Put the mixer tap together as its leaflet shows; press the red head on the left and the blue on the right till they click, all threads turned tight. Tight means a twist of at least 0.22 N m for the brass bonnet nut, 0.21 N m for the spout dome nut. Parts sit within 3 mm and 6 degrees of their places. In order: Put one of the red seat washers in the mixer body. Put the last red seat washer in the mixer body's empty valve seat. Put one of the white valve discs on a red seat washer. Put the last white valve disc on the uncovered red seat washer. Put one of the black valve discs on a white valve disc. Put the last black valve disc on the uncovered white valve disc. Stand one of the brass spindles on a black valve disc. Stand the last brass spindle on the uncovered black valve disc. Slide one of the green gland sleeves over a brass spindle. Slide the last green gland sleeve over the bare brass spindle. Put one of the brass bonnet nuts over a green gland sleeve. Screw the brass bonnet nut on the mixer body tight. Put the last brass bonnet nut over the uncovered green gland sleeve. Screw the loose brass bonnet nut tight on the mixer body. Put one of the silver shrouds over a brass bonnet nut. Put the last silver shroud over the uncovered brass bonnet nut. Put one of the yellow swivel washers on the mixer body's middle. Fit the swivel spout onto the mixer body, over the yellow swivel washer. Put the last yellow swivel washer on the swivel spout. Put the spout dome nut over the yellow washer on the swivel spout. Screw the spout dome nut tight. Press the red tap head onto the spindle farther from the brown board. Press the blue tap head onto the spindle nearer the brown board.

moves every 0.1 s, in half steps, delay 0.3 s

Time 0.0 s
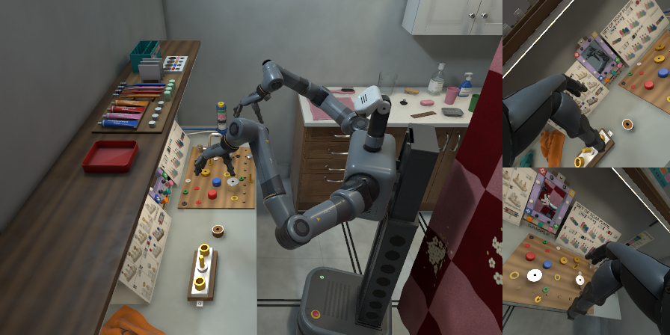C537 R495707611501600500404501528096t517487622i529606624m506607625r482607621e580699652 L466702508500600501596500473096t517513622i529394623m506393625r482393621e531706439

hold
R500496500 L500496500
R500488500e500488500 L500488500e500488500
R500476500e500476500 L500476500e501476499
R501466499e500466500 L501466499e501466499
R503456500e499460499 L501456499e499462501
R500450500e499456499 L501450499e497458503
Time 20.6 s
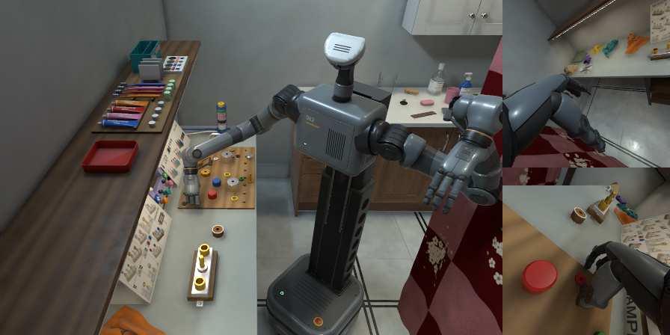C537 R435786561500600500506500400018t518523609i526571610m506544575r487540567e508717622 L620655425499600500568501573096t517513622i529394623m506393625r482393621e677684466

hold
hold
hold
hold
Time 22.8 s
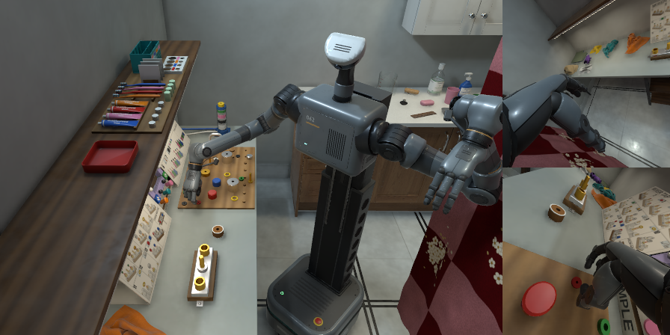C537 R435783561501600500470500404018t517523608i526571609m506544575r487540567e517719624 L621655425499600500568501573096t517513622i529394623m506393625r482393621e677684466

R500502500500516500500
R500502500500510500500
hold
R500500500
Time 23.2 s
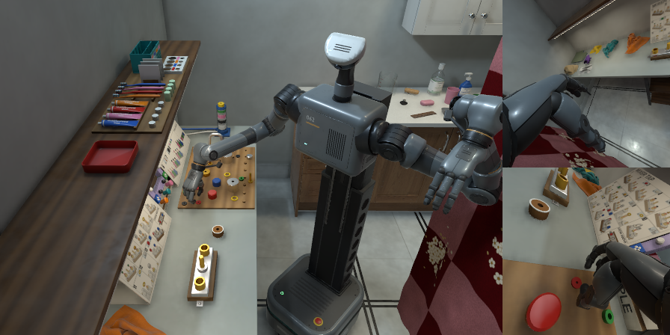C537 R435783562500600500449500414018t517523608i526571609m506544575r487540567e524722623 L621655425499600500568501573096t517513622i529394623m506393625r482393621e677684466

hold
hold
hold
hold
hold
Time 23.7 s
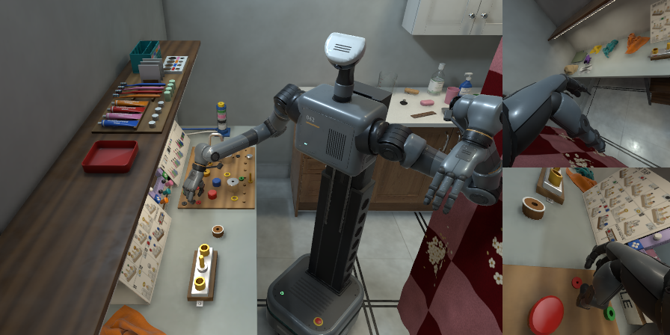C537 R435783562500600500447500415018t517523608i526571609m506544575r487540567e525722622 L621655425499600500568501573096t517513622i529394623m506393625r482393621e677684466

R503508503
R506516506
R507524504
R504526501
R501522501
R500514500
R500508500
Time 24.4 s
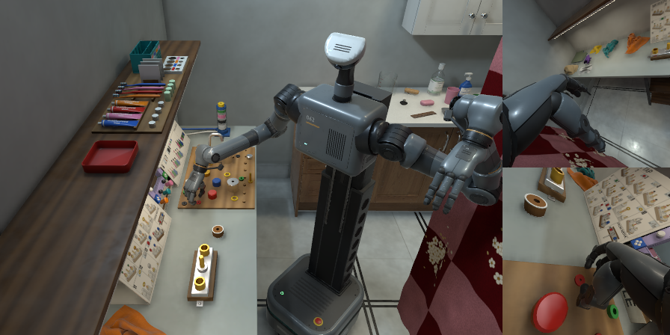C537 R436787563500600500447500415018t517523608i526571609m506544575r487540567e525723622 L621655425499600500568501573096t517513622i529394623m506393625r482393621e677684466

hold
hold
R500502500
hold
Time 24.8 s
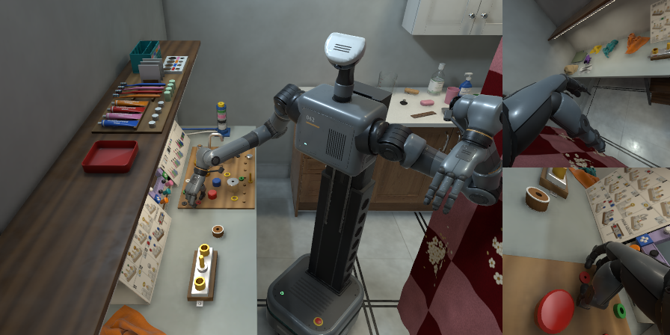C537 R436789563500600500447500415018t517523608i526570609m506544575r487540567e525723621 L621655425499600500568501573096t517513622i529394623m506393625r482393621e677684466

hold
Rt500502500i500498500
Rm500500499r500500499
Rt501504499i500496499m500500497r500500497
R500502500
Rt501503499m500500497r500500497
Rt500502500i500498500m500500497r500500497
Rt500502500m500500497r500500497
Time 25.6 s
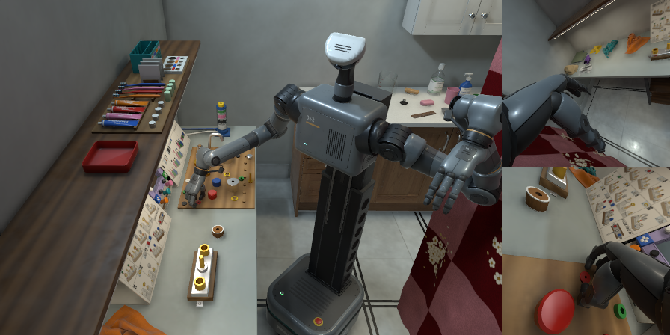C537 R436790563500600500447500415013t517526607i526567608m506544573r487540565e525723621 L621655425499600500568501573096t517513622i529394623m506393625r482393621e677684466

Rt500502500i500498500m500500497r500500497
Rt500502500i500498500m500500497r500500497
Rt500502500i500498500m500500497r500501498
Rt500502500i500498500m500500497r500501498
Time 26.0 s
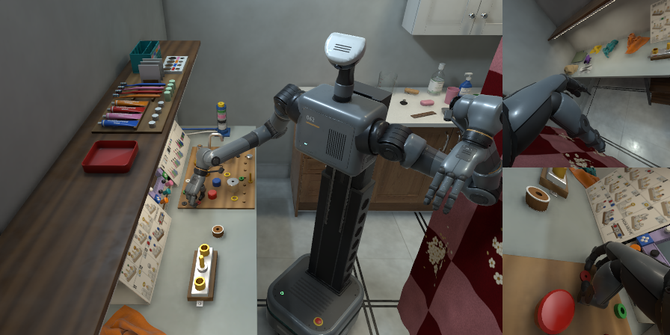C537 R436790563500600500447500415010t518528607i526565608m506544569r487540561e525723621 L621655425499600500568501573096t517513622i529394623m506393625r482393621e677684466

R500496500i500497500r500501499
R500486500t500503499r500501499e504502499
R500474494i500497499
R502462479
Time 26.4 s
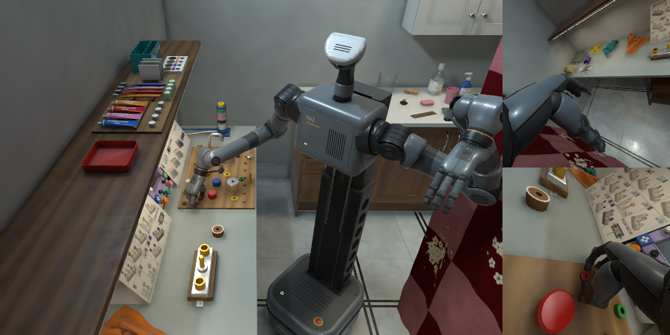C537 R436789563500600500447500415008t518529607i526564608m506544566r487541559e525723621 L621655425499600500568501573096t517513622i529394623m506393625r482393621e677684466

R506454458
R511454434t501503499
R511456417
R511456405
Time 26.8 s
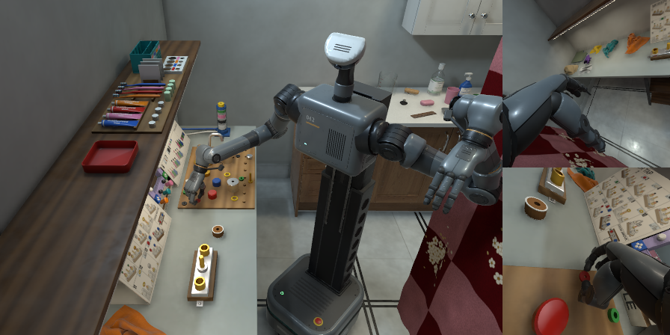C537 R437782558500600500447500415008t517529607i526564609m506544565r487542558e525724621 L621655426499600500568501573096t517513622i529394623m506393625r482393621e677684466

R513460401
R513464401
R514464400
R514466400
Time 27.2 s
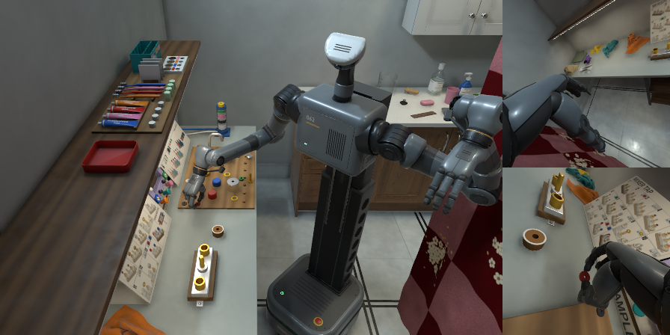C537 R440773539500600501447501415008t518529607i526564609m506544565r487542558e521728614 L621655425499600500568501573096t517513622i529394623m506393625r482393621e677684466

R516470398499498501500e471520436
R516472398
R514472397
R514474397
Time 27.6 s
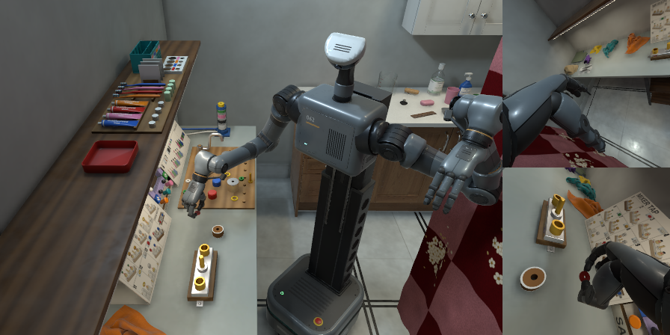C537 R443765517500600500447500415008t518529607i526564609m506544565r487542558e514732602 L621655425499600500568501573096t517513622i529394623m506393625r482393621e677684466

R514478397499498499500
R516480396
R516480396
R516482396
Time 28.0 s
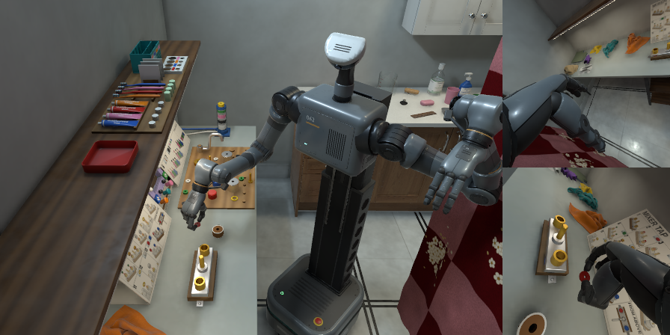C537 R446760494500600500448500415008t518529607i526564609m506544565r487542558e507734586 L621655425499600500568501573096t517513622i529394623m506393625r482393621e677684466

R516486396
R514492394
R514498394
R517504394500498500500e480472425
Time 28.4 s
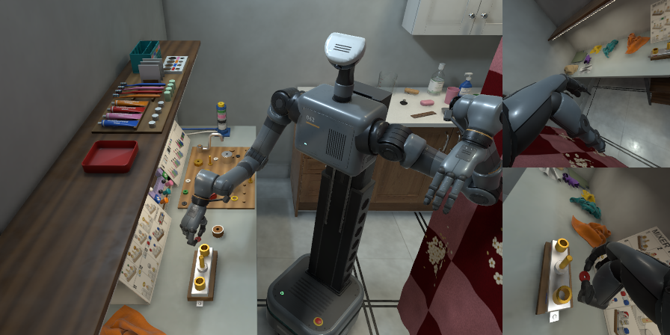C537 R450757471501600500448500414008t518529607i526564609m506544565r487542558e502732568 L621655425499600500568501573096t517513622i529394623m506393625r482393621e677684466

R515516407e474468439
R512528424e472468457
R506536449e481478474
R500534475e493490487
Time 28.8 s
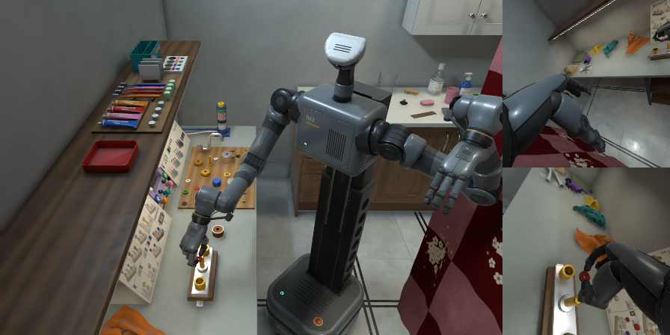C537 R453758449501600501449501414008t518529607i526564609m506544565r487542558e498726551 L621655425499600500568501573096t517513622i529394623m506393625r482393621e677684466

R500526492
hold
hold
hold
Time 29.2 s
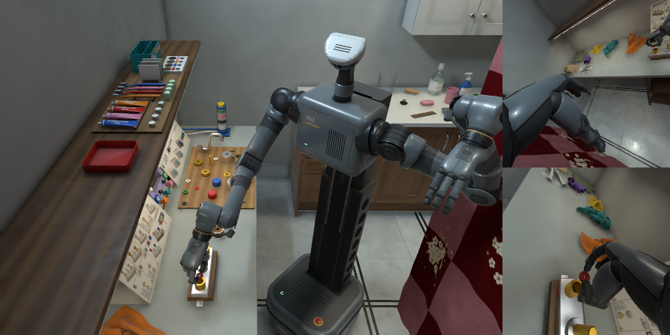C537 R454764442500600501449501414008t518529607i526564609m506544565r487542558e495723547 L621655425499600500568501573096t517513622i529394623m506393625r482393621e677684466

hold
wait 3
R497504506
R496510510
R494516514
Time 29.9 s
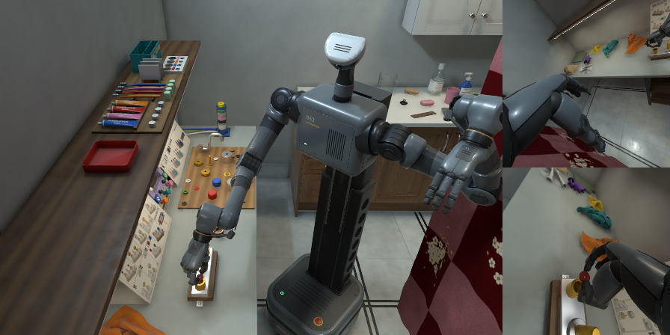C537 R454765442500600500449500414008t518529607i526564609m506544565r487542558e496723547 L621655425499600500568501573096t517513622i529394623m506393625r482393621e677684466

R494520514
R496522510
R499522504
R499516501
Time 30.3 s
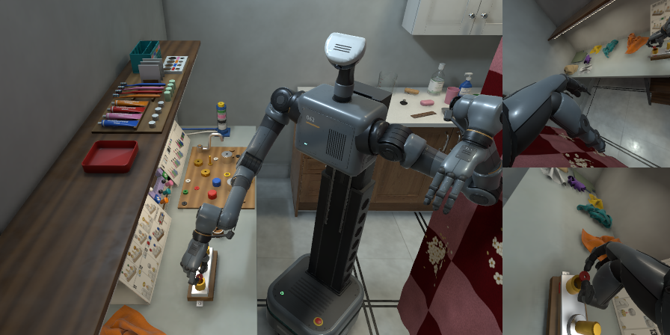C537 R453768444500600500449500414008t518529607i526564609m506544565r487542558e496724549 L621655425499600500568501573096t517513622i529394623m506393625r482393621e677684466

R500510500
hold
R500502500
hold
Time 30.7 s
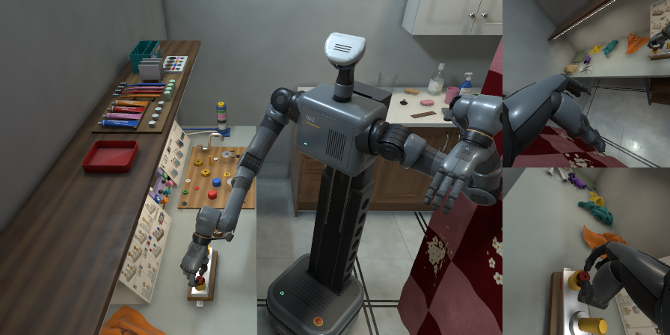C537 R453771445500600500449500414008t518529607i526564609m506544565r487542558e496725550 L621655425499600500568501573096t517513622i529394623m506393625r482393621e677684466

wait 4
R500502500
R500504500
R500504500
R500504500
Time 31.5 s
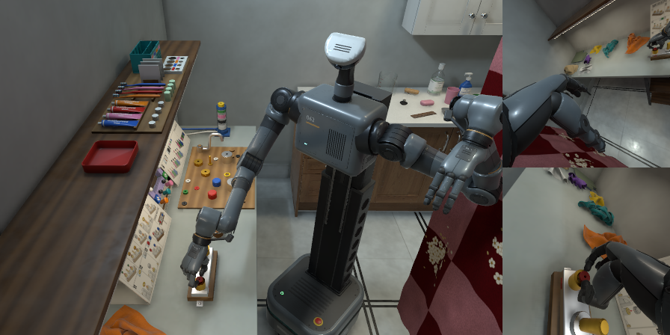C537 R453772445500600500449500414008t518529607i526564609m506544565r487542558e496725549 L621655425499600500568501573096t517513622i529394623m506393625r482393621e677684466

R500506500
R500508500
hold
hold
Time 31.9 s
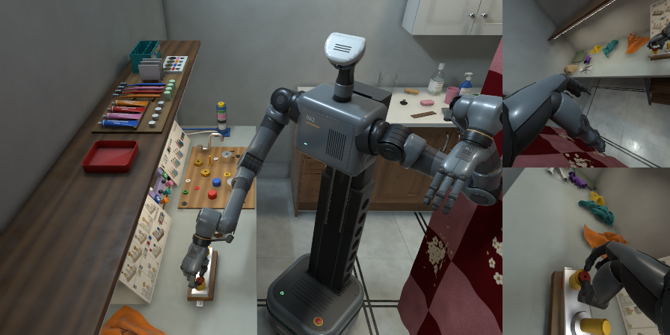C537 R453773445500600500449500414008t518529607i526564609m506544565r487542558e497725549 L621655425499600500568501573096t517513622i529394623m506393625r482393621e677684466

hold
hold
hold
hold
hold
R500502500
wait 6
Rt500502500i500498500
Rt500499500i500499500
Ri500501500
Rt500498500i500502500
Rt500498500i500503500
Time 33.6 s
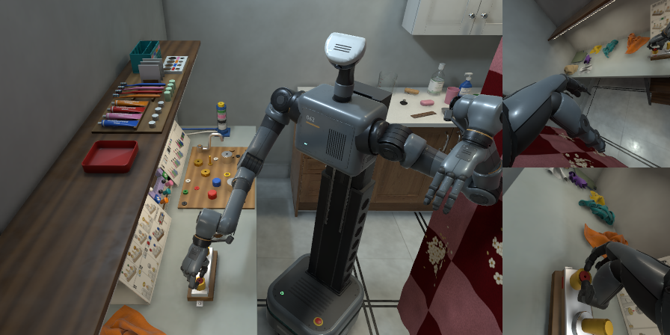C537 R453774445500600500449500414008t518529607i526564608m506544565r487542558e497725549 L621655425499600500568501573096t517513622i529394623m506393625r482393621e677684466

R500502500
Rt500498500
hold
Rt500498501i500502501
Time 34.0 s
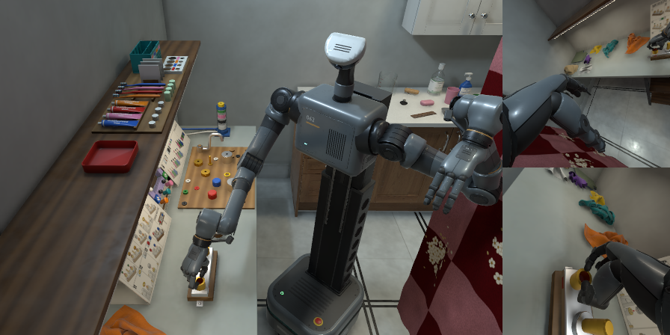C537 R453774445500600500449500414010t518528607i526565608m506544565r487542558e497725549 L621655425499600500568501573096t517513622i529394623m506393625r482393621e677684466

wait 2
R500490500t500496501i500505501
R500474503t500495501
R498450513t500497500i500503500m500500503r500499502
R497436528500498500500i500500499m500500506r500499505
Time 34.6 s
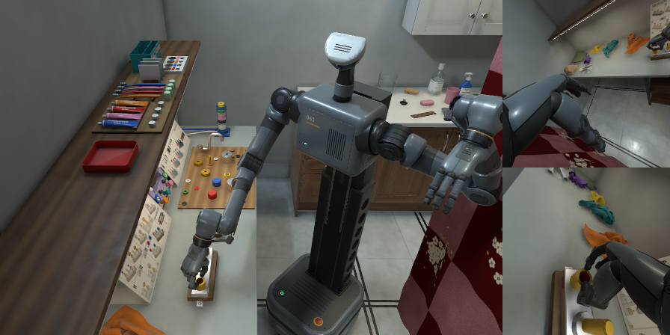C537 R453774445500600500449500414012t518526607i526567608m506544565r487542558e497725549 L621655425499600500568501573096t517513622i529394623m506393625r482393621e677684466

R491436554500494500500i500499500m500499507r500499506
R488444579500492500500m500500506r500499505
R486460595500492500500r500500504
R484476602500492500500
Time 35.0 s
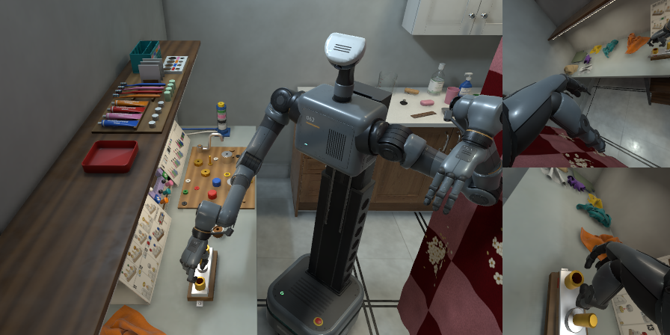C537 R453764447500600500449500414018t518522608i526571609m506544568r487541560e495725552 L621655425499600500568500573096t517513622i529394623m506393625r482393621e677684466

R483490603500490500500m500500501
R483498603501490499500
R484504604501490499500
R484508604501490499500
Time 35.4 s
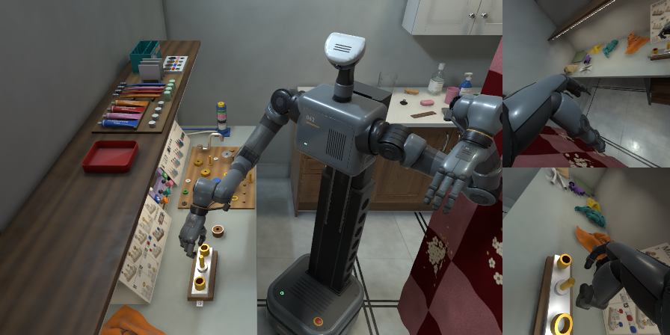C537 R449755469500600499455499411018t518522607i526570609m506544574r487541566e494728573 L621655425499600500568501573096t517513622i529394623m506393625r482393621e677684466

R484510604501490501500
R483514603500492500500
R483518603501492499500
R484518602501490499500
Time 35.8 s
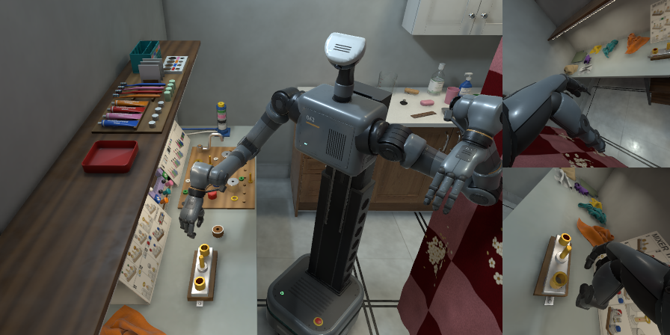C537 R446756491500600499462499407018t518522607i526570609m506544575r487541566e496727593 L621655425499600500568501573096t517513622i529394623m506393625r482393621e677684466

R486520600500490500500
R486522600500492500500
R484524602501492499500
R483524600501490499500
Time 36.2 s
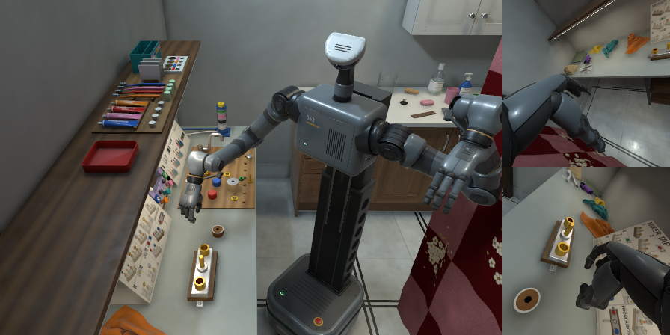C537 R442759511500600500468500405018t518522607i526570609m506544575r487541566e500724606 L621655425499600500568501573096t517513622i529394623m506393625r482393621e677684466

R483526600501490501500
R485528599501492501500
R486530600501492499500
R486530600501492499500
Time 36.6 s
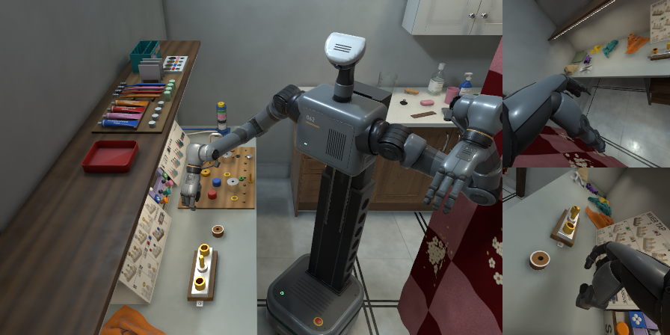C537 R439764535500600499476499403018t518522607i526570609m506544575r487541566e507717622 L621655425499600500568501573096t517513622i529394623m506393625r482393621e677684466

R485530599500490500500
R485532596500490500500
R485532596500492500500
R486532595501492499500
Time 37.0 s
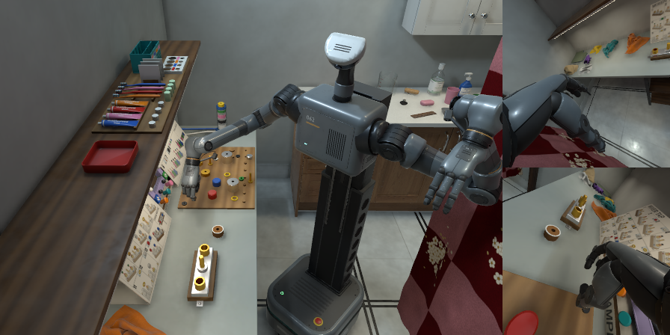C537 R435771557500600500482500402018t518522607i526570609m506544575r487541566e512712629 L621655425499600500568501573096t517513622i529394623m506393625r482393621e677684466

R488530585501492499500
R491528568501494501500
R494522548501496501500
R498514530
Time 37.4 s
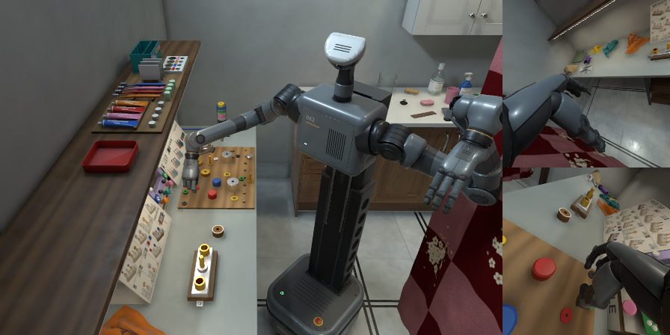C537 R432777575500600499487499401018t518522607i526570609m506544575r487541566e513710631 L621655425499600500568501573096t517513622i529394623m506393625r482393621e677684466

R497506514
hold
hold
R500500500500498500500
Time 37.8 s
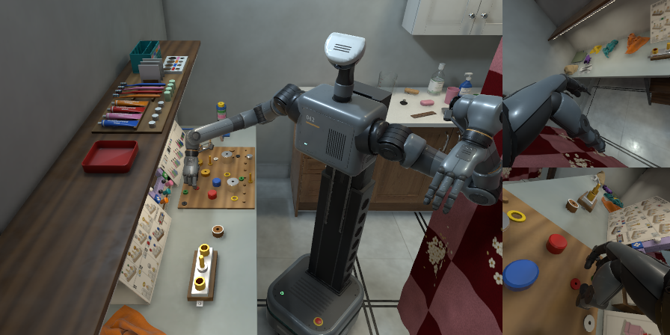C537 R431781587500600500491500400018t518522607i526570609m506544575r487541566e512710631 L621655425499600500568501573096t517513622i529394623m506393625r482393621e677684466

R500500500
R500500500500500500500
hold
hold
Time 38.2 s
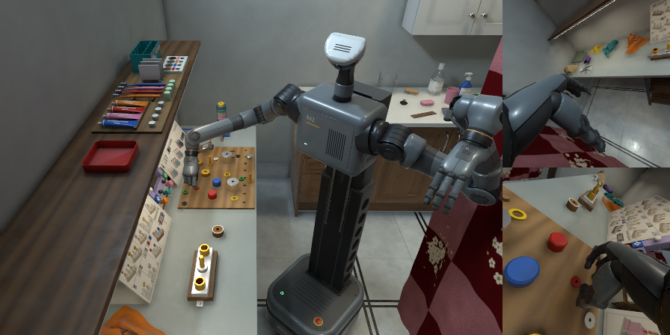C537 R430782587500600500492500400018t518522607i526570609m506544575r487541566e512710631 L621655425499600500568501573096t517513622i529394623m506393625r482393621e677684466

R501506499
R501514499
R501522501
R501526501
R501526499
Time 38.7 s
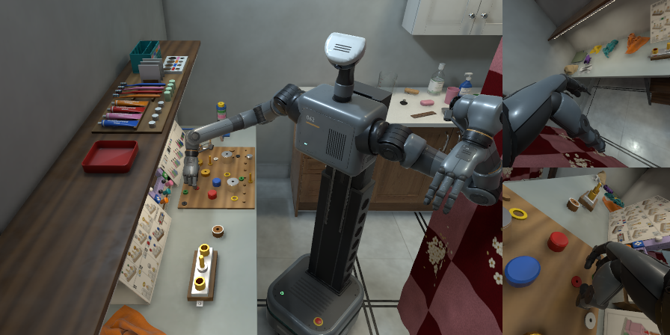C537 R431783587500600500491500400018t518522607i526570609m506544575r487541566e512711630 L621655425499600500568501573096t517513622i529394623m506393625r482393621e677684466

R501522499t500503500i500497500
R500516500t500502500i500498500
R500510500t500504499i500496498m500500497r500500498
R500506500t500501500i500499500m500500501r500499500
